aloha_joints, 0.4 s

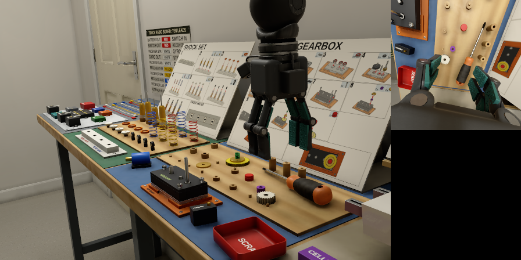R joints 129 -7 -8 95 18 -35 101, 799 -233 97, 1 0 -100, 90 -43 1, 72. Torso joints 708. Camera 213 -557 291, 73 64 -24, 65 -76 -6
[2.253, -0.114, -0.135, 1.659, 0.310, -0.610, 1.764, 0.64, 0.708]

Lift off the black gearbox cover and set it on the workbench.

[2.330, -0.211, -0.033, 1.778, 0.329, -0.560, 1.803, 0.64, 0.710]
